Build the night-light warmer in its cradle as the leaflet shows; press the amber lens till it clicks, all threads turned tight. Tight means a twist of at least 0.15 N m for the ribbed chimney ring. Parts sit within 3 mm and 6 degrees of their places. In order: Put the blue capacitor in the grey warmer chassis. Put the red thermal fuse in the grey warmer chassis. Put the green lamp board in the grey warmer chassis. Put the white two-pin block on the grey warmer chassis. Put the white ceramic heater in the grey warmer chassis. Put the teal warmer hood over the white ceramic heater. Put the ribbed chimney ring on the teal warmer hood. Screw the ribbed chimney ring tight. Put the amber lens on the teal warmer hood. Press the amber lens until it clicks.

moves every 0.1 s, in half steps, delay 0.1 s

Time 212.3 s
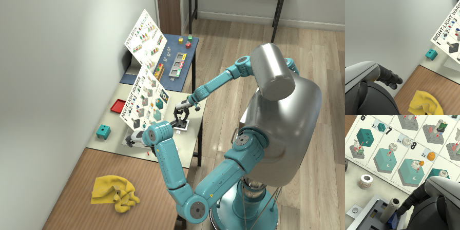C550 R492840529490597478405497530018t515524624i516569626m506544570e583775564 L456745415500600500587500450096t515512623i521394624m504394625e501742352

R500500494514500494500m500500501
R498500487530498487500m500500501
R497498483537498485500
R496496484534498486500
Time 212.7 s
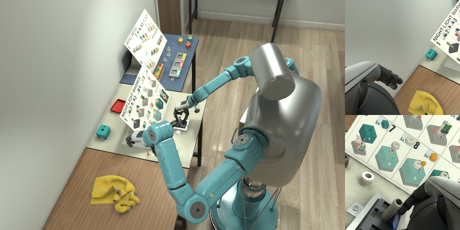C550 R492840529494599487404498529017t515524624i515570626m506543573e580774562 L456745415500600500587500450096t515512623i521394624m504394625e501742352

R498496490521500490500
hold
hold
hold
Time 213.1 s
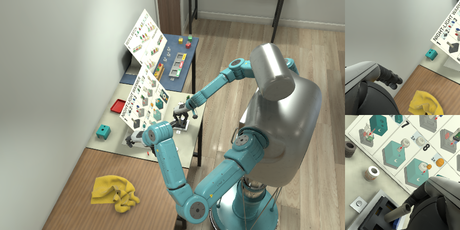C550 R492840527501600503404500529017t515524624i515569626m506543574e574774558 L456745415500600500587500450096t515512623i521394624m504394625e501742352

hold
Rt500504500i500494500
hold
Rt500504500i500494500
Rt500504500i501493499
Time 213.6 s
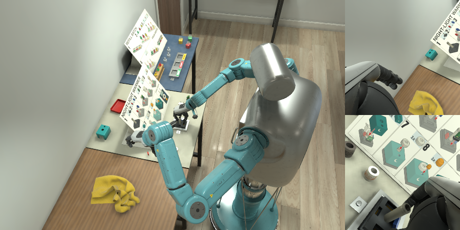C550 R492840527501600503404500529014t515526624i515567626m506543574e574774558 L456745415500600500587500450096t515512623i521394624m504394625e501742352

Rt500504500i501494500
Ri501494500
Rt500502499i500497499
Rt501506498i501493497m500500497
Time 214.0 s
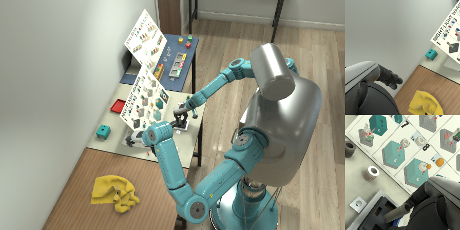C550 R492840527501600503404500529008t515529624i516561626m506543574e574774558 L456745415500600500587500450096t515512623i521394624m504394625e501742352

hold
Rt501508498i501492498
Ri501493498m500500497
Rm500500497
